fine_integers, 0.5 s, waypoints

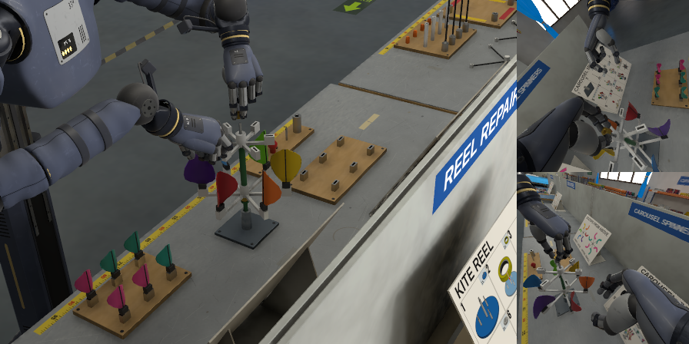R 437 -99 329, -18 38 -91, 91 42 0, 32, tips 15 23 124, 24 71 125, 6 71 125, -10 40 66, -21 39 59. L 438 92 319, 0 -1 -100, -49 87 -1, 8, tips 15 -35 125, 24 -57 125, 6 -58 125, -10 -42 59, -22 -41 53. Base. Camera 983 -1290 1139, -29 78 -55, 95 31 -5
43660,-9880,32930,-14787,-23262,-3269,3249,1546,2306,12430,2393,7051,12519,619,7060,12481,-972,4023,6609,-2112,3904,5949,43794,9162,31917,-8018,30355,-133,790,1483,-3483,12452,2374,-5715,12545,618,-5830,12541,-1040,-4194,5922,-2170,-4054,5337,0,0,0

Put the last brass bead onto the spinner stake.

43673,-9894,32917,-14784,-23336,-3198,3206,1558,2353,12434,2392,7058,12517,617,7067,12478,-975,4023,6569,-2088,3896,5950,44011,9196,31275,-7973,30185,0,0,1460,-4022,12320,2343,-5473,12482,611,-5625,12453,-971,-4138,5992,-2111,-4049,5363,4,0,6
